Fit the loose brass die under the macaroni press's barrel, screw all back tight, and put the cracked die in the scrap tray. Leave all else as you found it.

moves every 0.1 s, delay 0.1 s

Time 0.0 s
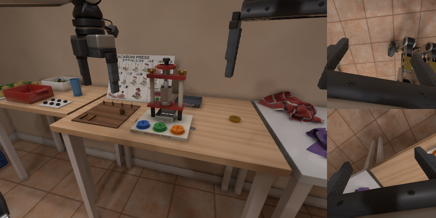C525 R541515307500600500417500556110e556478239 L457531351500600500583500444110e412489295 E534525

hold
R500498500 L500498500
R500491500e500491500 L500491500e500491500
R500484500e500482500 L500483500e500482500
R500477500e500478500 L500477500e500478500
R500473500e499479501 L500474500e501478500
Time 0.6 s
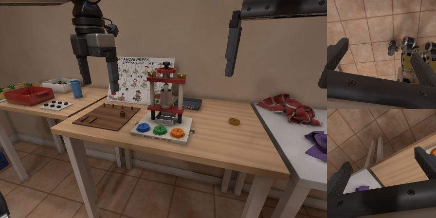C525 R541514307500600500417500556110e556478239 L457531351500600500583500444110e413489295 E534525

R500475500e499480501 L500476500e501478500
R500479500e500480500 L500479500e501479500
R500481500e500480500 L500480500e500480500
R500481500e500480500 L500481500e500480500
R500483500e501480499 L500483500e499481500
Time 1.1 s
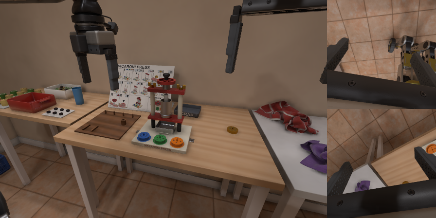C525 R541513307500600500417500556110e556479239 L457529351500600500583500444110e413490295 E534525

R500488500e502480498 L500488500e498483501
L500495500
R500499500
hold
hold
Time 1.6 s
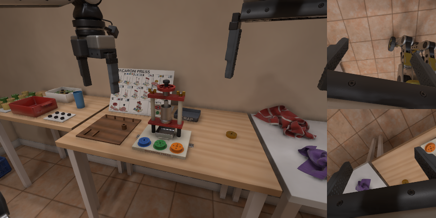C525 R541515307500600500417500557110e556478239 L457532351500600500583500444110e412489295 E534525

hold
R511504499500500500494
R523509499500500500484e522502497
R534514498
R541517498500500500490
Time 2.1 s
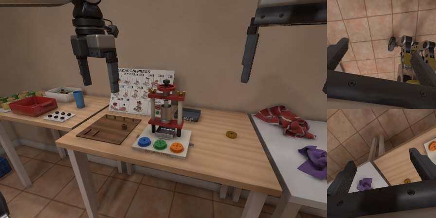C525 R547518306500600500417500556094e561478238 L457531351500600500583500444110e412489295 E534525

R544518497
R545518497500500500491
R545518497500501500500
R542517497500501500495
R533514498e522511497
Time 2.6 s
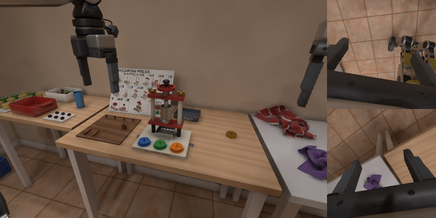C525 R571528305500600500418500557070e577482234 L457531351500600500583500444110e412489295 E534525

R523510499e518511499
R512505499e510506500
hold
hold
hold
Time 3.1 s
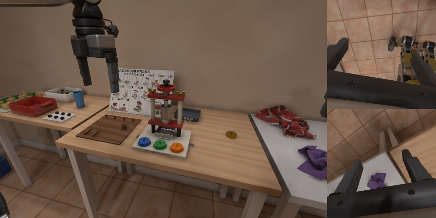C525 R580532304500600500418500557070e585486233 L457531351500600500583500444110e412489295 E534525

hold
R500500500
L498499500500499499500
L496499500500498498500
L495499500501497497500
L493499500501496496500
L492500499500495495500
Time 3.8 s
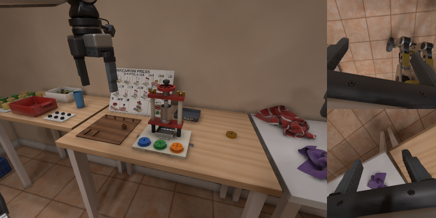C525 R580532304500600500418500557070e584486233 L455531351503600501584498446110e410490294 E534525

L491500499500494494500
L491500500501494493500
L491500500501493492500
L490501499500493492500
L491503499499493491500
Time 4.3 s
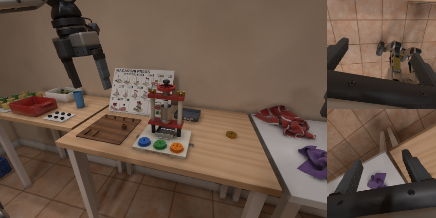C525 R580532304500600500418500557070e584486233 L450531350517599503589486457110e401498291 E534525

L493504499499493490500
L495504500499493489500
L497504500499493488500
L500505500498493487500e487527501
L504505500497494487500e489530505
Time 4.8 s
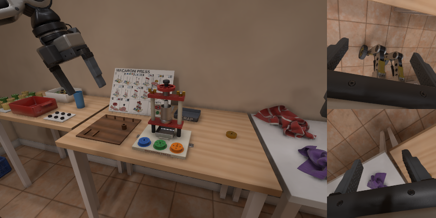C525 R580532304500600500418500557070e584486233 L447533350534594504589469468110e394507290 E534525

L509505501497496487500e492529507
L513504501497497487500e495529509
L517502500497498487500e498529512
L521500500497499488500e501528514
L526497499496501488500e505527518
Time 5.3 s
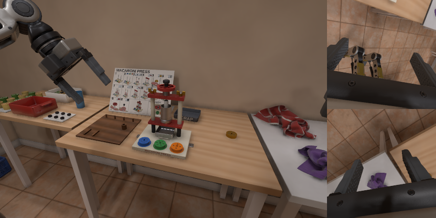C525 R580532304500600500418500557070e584486233 L454535350559581502579443478110e391527295 E534525

L530494498496502489500e508525520
L532491496496503490500e511519520
L528491494493500493500e512514519
L519494494487495497500e511509516
Re499499500 L513497495483492501500e511504514
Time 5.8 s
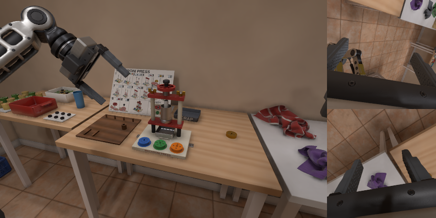C525 R580532304500600500418500557070e584485233 L469531348572570493568428485110e397536306 E534525

L516500497483494504500e516502518
Re500500500 L527500498484498505500e524498526
L540502499489504506500e532494529
L549504498495511506500e539490531
L553505496499515506500e542487529
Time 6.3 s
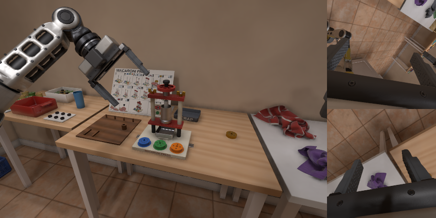C525 R580532304500600500418500557070e584486232 L484532347565572476575434504110e411535319 E534525

L553504493502516506500e544484525
L550503490504515507500e544481520
L547502489505514508500e544479515
L543502488506513509500e543475510
L539502487508511509500e539474505
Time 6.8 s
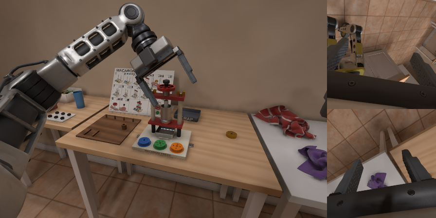C525 R580532304500600500418500557070e584485232 L509533343548580464581444481110e431526329 E534525

L535501487509510509500e538474501
L531501488509509509500e536474497
L527501489509507510500e534475494
L524499490510506509500e531476492
L520498492510506508500e528477490
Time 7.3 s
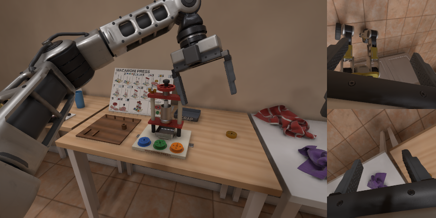C525 R580531304500600500418500557070e584485233 L529534335523594473584467456110e456509328 E534525

L517499494510505508500e525479489
L515498495510503508500e523481488
L513497495509503507500e520483487
L510497496508503505500e518486489
L508498497507502505500e514488489
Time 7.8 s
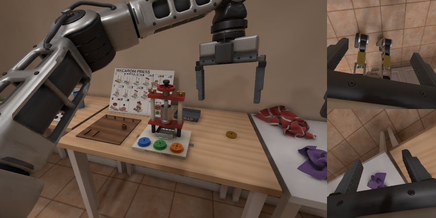C525 R580532304500600500418500557070e584486233 L537533332508599488583487446110e466501322 E534525

L507498498506501504500e512489490
L506497499505501503500e509492492
L504498499504501502500e507494494
L502499500503501502500
L501499500
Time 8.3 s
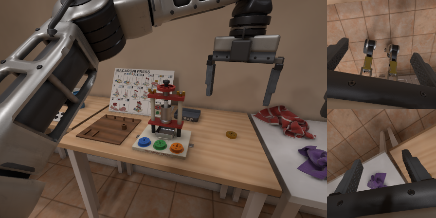C525 R580532304500600500418500557070e584486233 L541532331501600499582499443110e473495317 E534525

hold
hold
L500500499500500500478
L500500499500500500460
hold
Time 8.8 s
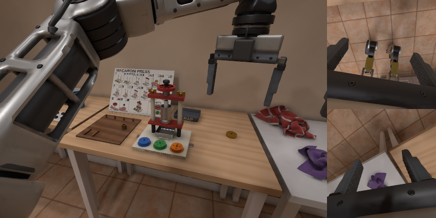C525 R580532304500600500418500557070e584486233 L541532331500600500582500443095e473495317 E534525

hold
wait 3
E492504
E468515
E436529
E407542
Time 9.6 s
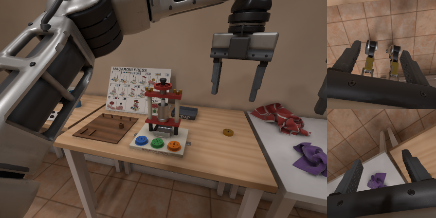C527 R574531310500600500414500551070e584485239 L533531334500600500586500449070e466494315 E530526

E394548
E401545
E428533
hold
hold
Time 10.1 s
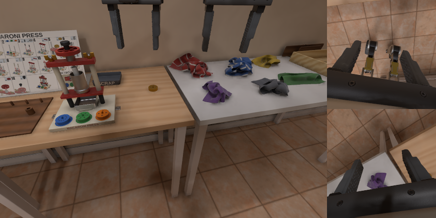C539 R529526336500600500400500507070e569480277 L481526339500600500600500493070e430489292 E503539

hold
hold
hold
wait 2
B500500502
B501500508
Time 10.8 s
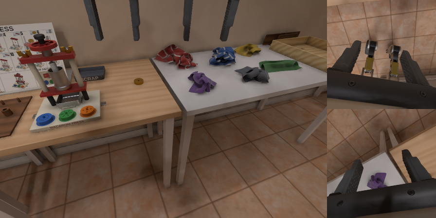C540 R522525338500600500400500501070e566479281 L475525338500600500600500498070e426489288 E500540

B502500517
B502500527
R499500500 L499500500 B503500536
B503500544
L499501500500499500500 B504500551
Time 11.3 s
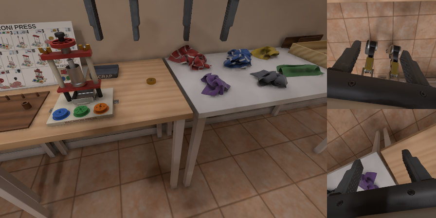C540 R522525338500600500400500501070e566479281 L475525338500600500600500498070e426489288 E500540

R499500500 L499500500 B505500558
L499500500 B506501564
B506501569
R499500500 L499500500 B506500573
B506500576
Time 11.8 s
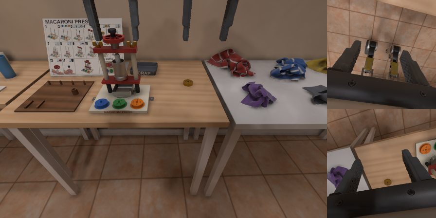C540 R522525338500600500400500501070e566479281 L474525338500600500600500499070e426489288 E500540

B506501579
B506501580
B507500580
B507500579
B506500577
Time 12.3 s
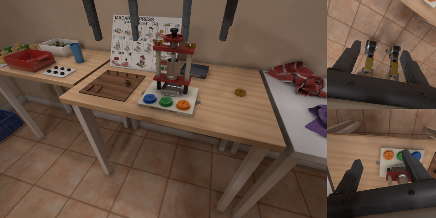C540 R522525338500600500400500501070e567479279 L474525338500600500600500499070e428489290 E500540

B506501574
B506501570
B505500564
B505500558
B504500552
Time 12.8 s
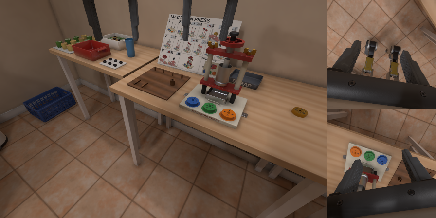C540 R522525338500600500400500501070e565479281 L474525338500600500600500499070e426489288 E500540

B504500545
R501500500 B503500537
L501500500 B502500528
L501500500 B501500519
B501500510
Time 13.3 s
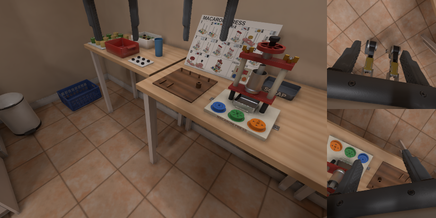C540 R522525338500600500400500501070e566479280 L474525338500600500600500499070e427489288 E500540

R501500500 L501500500 B504500503
B513500499
B526500499
B540500500
B550500501
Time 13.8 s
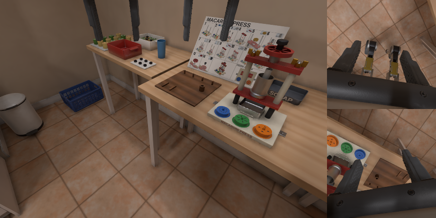C540 R522525338500600501400500501070e566479279 L475525338500600500600500499070e426489286 E500540

B557500501
B560500500
B560500500
B557500500
B550500500
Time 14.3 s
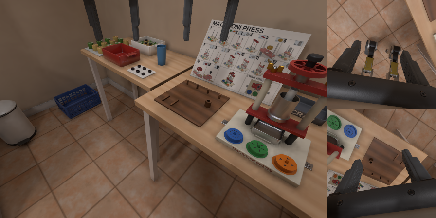C540 R522525338500600500400500501070e566479281 L475525338500600500600500499070e426489288 E500540

B541500500
B529500500
B515500500
B504500498
B500500489
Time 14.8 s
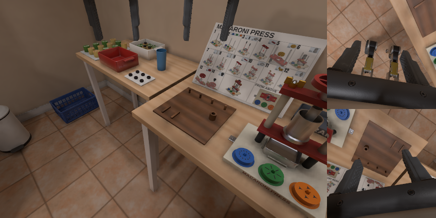C541 R522525338500600500400500501070e566479281 L475526338500600500600500499070e426489288 E500540

B501500477
R502501501 L502501501500501500500 B504500466
B506500455
B507500446
B508500438
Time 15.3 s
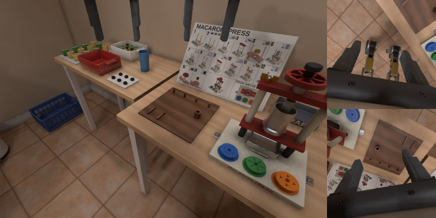C540 R522525338500600500400500501070e565479282 L475526338500600500600500498070e425489286 E500540

L501499500 B508500432
R501500500 B509499427
L501500500 B509499424
B509499424
B509500425
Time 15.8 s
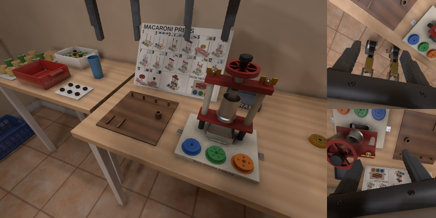C540 R523525338500600500400500501070e566479281 L475525338500600500600500498070e427489288 E500540

B508500428
B508499433
B507499440
B506500449
B505500458
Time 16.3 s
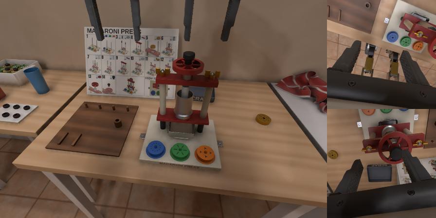C540 R523525338500600500400500501070e565479282 L475525338500600500600500498070e425489286 E500540

L498500499 B504500469
R499500500 L499500500 B502500480
B501500491
R498499499 L498499499
R499500500 L499500500
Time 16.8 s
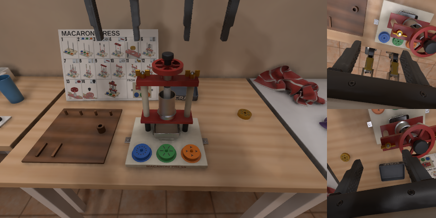C540 R522525338500600500400500501070e566479281 L475525338500600500600500498070e427489288 E500540

hold
hold
R504510498 L501510498
R509521496e518505501 L501521496
R514529494500501500500e525510502 L502529496
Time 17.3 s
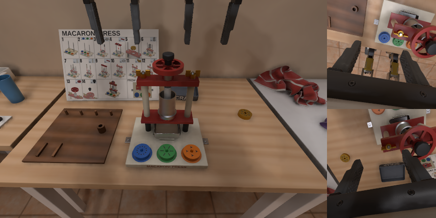C540 R523528337500600500400500501070e567479281 L475528338500600500600500498070e426489288 E500540

R515532493 L503533495
R511528495 L502529496500501500500
R506522497 L500521498
R503518499 L500517499
R503515500 L502515500
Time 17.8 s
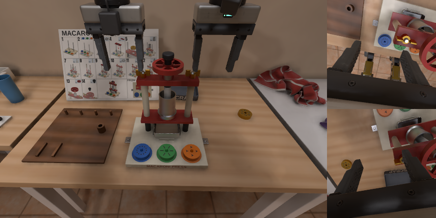C540 R529544335500600500400500502070e578484282 L476544336500600500600500498070e420495290 E500540

R508509502 L508509502e506500503
R514503505 L514502505
R512500512e505510507 L512499511
R505500519e497513512 L505500517
R499500522 L500500521
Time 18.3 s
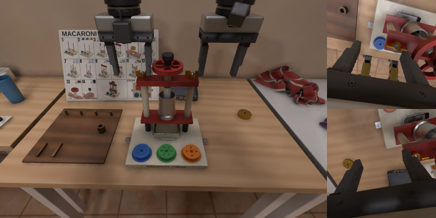C540 R533546338500600500400500502070e581487283 L480546339499600500600501497070e425496293 E500540

R497500523 L498500524
R491501517500501500500 L492501518
R483500507 L485500508
R480499499 L480499502
R481499493 L480499497
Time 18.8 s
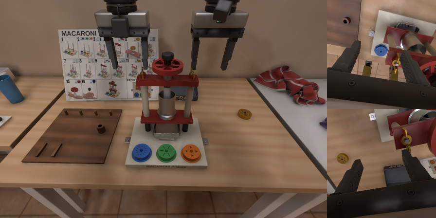C540 R529546346500600500400500502069e574491289 L476546347500600500600500497070e428498295 E500540

R487499486 L486499489e482494491
R494499480 L494500481
R500499477 L499500478
R504500478e512492488 L501500478
R511500485 L508499484
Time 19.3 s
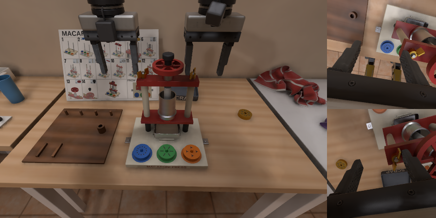C540 R525546336500600500400500502070e576487285 L472546338500600500600500498070e418496290 E500540

R518499494 L516499491
R520500503 L521500498
R517500509 L520500503
R511500516 L514500510
R504500520 L506500518e515501506
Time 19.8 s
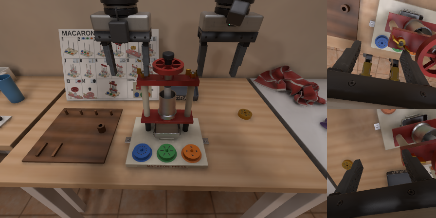C540 R533546337500600500400500502070e581488283 L480546337500600500600500498070e423496292 E500540

R498500522 L501500522
R495500521 L499500522
R488501513 L492501517
R481500503 L485500509
R481500494 L480500502
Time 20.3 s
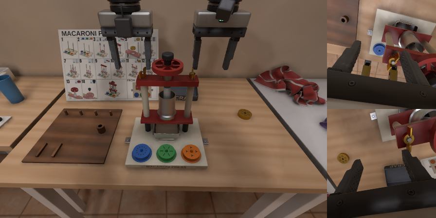C540 R529546346500600500400500502070e573491289 L477546347500600500600500497070e428498295 E500540

R484500488 L480500497
R491500483 L486499490
R496499479e508490490 L494499482
R502499478e511490488 L499499478e486493490
R507499480 L501499478e489493491
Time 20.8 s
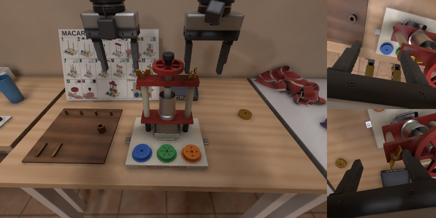C540 R525546338500600500400500502070e574488287 L472546342500600500600500498070e421497292 E500540

R514500489 L507500483e497495496
R519500497 L515500491
R518500506 L520500497
R514500513 L520500502
R508500519 L514500510
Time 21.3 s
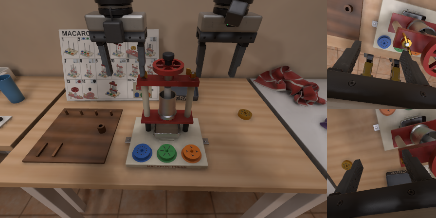C540 R532546336500600500400500502070e581487283 L477545336499600500600501498069e421495291 E500540

R503500521 L507500518
R497500521 L502500522
R491501517 L499500522
R484500509 L492500517
R480500502 L486500510
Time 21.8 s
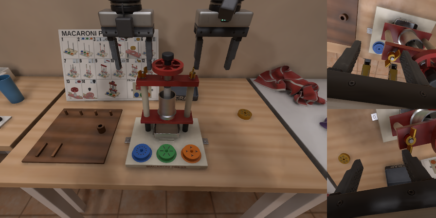C540 R531546346500600500400500502070e575491288 L480545345500600500600500497070e429498294 E500540

R483500493 L480500504e488498496
R488500485 L479500498
R494499480e506490490 L486500489
R498499478 L494500482
R505499480 L499499478
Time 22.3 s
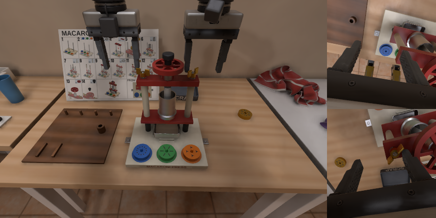C540 R525545340500600500400500503070e573488287 L472545344500600500600500498070e423497292 E500540

R511500485 L501499478
R517500492 L507499483
R520500499 L514500490
R517500509 L520500496
R510500517 L520500501e517497505
